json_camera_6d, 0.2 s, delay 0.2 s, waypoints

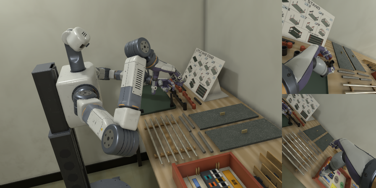R 101 -29 953, 16 87 46, 86 -35 37, 96, tips 15 -12 123, 21 106 124, 4 106 125, -13 107 122, -28 104 102. L 192 -29 1536, 44 66 -60, -89 30 -33, 34, tips 15 -22 124, 24 -71 125, 6 -71 125, -10 -40 64, -22 -40 58. Base. Camera 1572, -11 -90 -42
{"right": {"position": [0.101, -0.029, 0.953], "rotation": [-0.482, -0.336, 0.809, 0.862, -0.349, 0.368], "gripper": 0.096, "thumb": [0.015, -0.012, 0.123], "index": [0.021, 0.106, 0.124], "middle": [0.004, 0.106, 0.125], "ring": [-0.013, 0.107, 0.122], "little": [-0.028, 0.104, 0.102]}, "left": {"position": [0.192, -0.029, 1.536], "rotation": [0.042, -0.685, -0.727, -0.895, 0.298, -0.333], "gripper": 0.034, "thumb": [0.015, -0.022, 0.124], "index": [0.024, -0.071, 0.125], "middle": [0.006, -0.071, 0.125], "ring": [-0.010, -0.040, 0.064], "little": [-0.022, -0.040, 0.058]}, "base": [0.000, 0.000, 0.000]}

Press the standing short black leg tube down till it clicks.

{"right": {"position": [0.101, -0.029, 0.953], "rotation": [-0.482, -0.337, 0.809, 0.862, -0.349, 0.368], "gripper": 0.096, "thumb": [0.015, -0.012, 0.123], "index": [0.021, 0.106, 0.124], "middle": [0.004, 0.106, 0.125], "ring": [-0.013, 0.107, 0.122], "little": [-0.028, 0.104, 0.102]}, "left": {"position": [0.203, -0.035, 1.530], "rotation": [0.144, -0.317, -0.937, -0.929, 0.284, -0.238], "gripper": 0.034, "thumb": [0.015, -0.021, 0.125], "index": [0.024, -0.072, 0.125], "middle": [0.006, -0.072, 0.125], "ring": [-0.010, -0.040, 0.066], "little": [-0.021, -0.040, 0.059]}, "base": [0.000, 0.000, 0.000]}
